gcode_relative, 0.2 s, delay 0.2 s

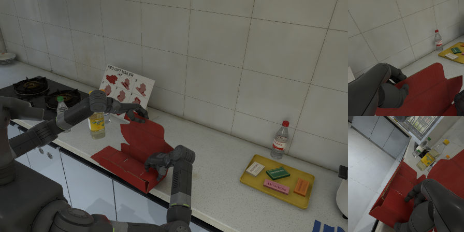R 534 -151 871, 3 23 -97, 12 97 23, 32, tips 15 12 125, 15 75 125, 6 44 67, -10 42 59, -22 41 54. L 614 -41 1052, 19 -41 -89, -92 25 -31, 0, tips 18 -60 115, 21 -71 125, 4 -67 124, -12 -65 121, -28 -81 110. Base. Camera -220 -642 1702, 76 40 -51, 49 -87 4

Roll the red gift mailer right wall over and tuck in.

T1 G91 G1 X-1.8 Y-4.0 Z-4.6 A-3.2 B0.6 C-0.2 S14.0
T1 M100 (thumb) 0.0 0.8 -0.1
T1 M100 (index) -0.3 -1.2 0.0
T1 M100 (middle) 0.0 0.0 -1.0
T1 M100 (ring) 0.0 0.5 -1.1
T2 G91 G1 X-1.4 Y1.0 Z-1.5 A0.3 B0.1 C0.5 S0.0
T2 M100 (thumb) -1.9 8.7 7.5
T2 M100 (index) 0.3 -6.8 2.0
T2 M100 (middle) -0.7 -4.0 1.9
T2 M100 (ring) 0.0 -2.9 0.8
